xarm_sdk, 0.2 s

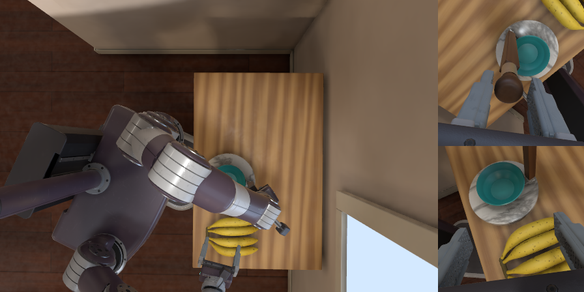R 367 -52 1032, -14 67 -73, 98 19 -2, 94. L 381 151 1140, -1 1 -100, -52 -85 0, 40. Base. Camera 245 255 2172, -2 -2 -100, 90 43 -3
right.set_servo_cartesian([366.9, -52.1, 1032.2, -178.8, -43.0, 100.1])
right.set_gripper_position(850)
left.set_servo_cartesian([380.9, 150.9, 1139.6, -180.0, 0.7, -31.5])
left.set_gripper_position(364)
base.move(0.0, 0.0, 0.0)

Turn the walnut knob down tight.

right.set_servo_cartesian([366.8, -51.8, 1032.2, -178.8, -42.9, 100.1])
left.set_servo_cartesian([382.1, 151.9, 1139.7, -180.0, 0.7, -31.6])
left.set_gripper_position(52)
base.move(-0.1, 0.0, 0.0)
